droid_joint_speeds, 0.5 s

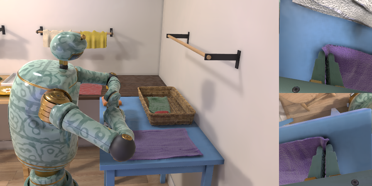R joints 84 39 -93 136 102 -111 43, 350 -124 15, 7 1 -100, -100 0 -7, 4. L joints 85 38 -93 135 102 -110 42, 354 122 15, 7 0 -100, 100 0 7, 4. Torso joints 235. Base. Camera 263 -1222 715, 16 93 -33, 99 -15 4

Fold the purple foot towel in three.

[0.06, 0.00, 0.02, 0.01, 0.12, 0.00, 0.00, 1.00, 0.06, 0.00, 0.01, 0.00, 0.11, 0.00, 0.00, 1.00, 0.000, 0.000, 0.000, 0.000]
